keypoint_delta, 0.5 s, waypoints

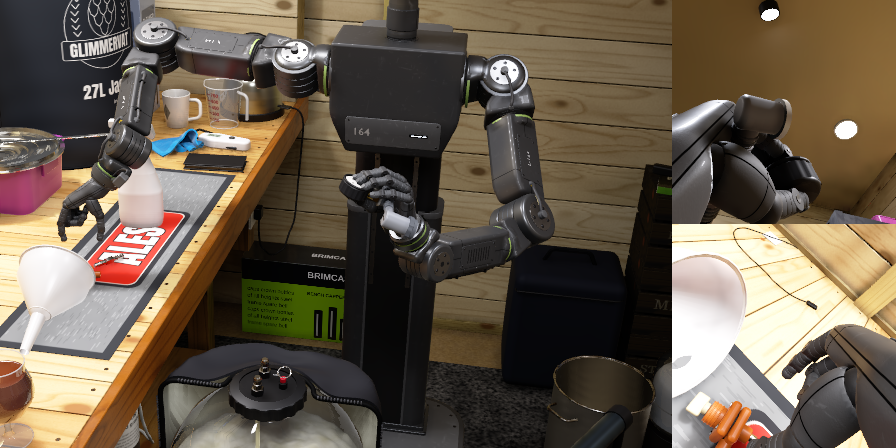R -472 809 1604, 1 99 -14, -100 0 -10, 37, tips 12 5 104, 13 74 105, 5 36 62, -8 34 55, -18 33 50. L 52 541 1270, -86 -33 -38, -37 93 2, 15, tips 11 -23 105, 17 -50 105, 4 -52 105, -11 -51 102, -23 -47 92. Camera 1762, 2 43 90, 100 -3 0

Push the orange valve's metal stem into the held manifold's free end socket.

R502543487495500500504500501t500500500i500500500m500500500r500500500l500500500 L500501500506484499496511500t504466484i500521490m500509496r501504499l500499500
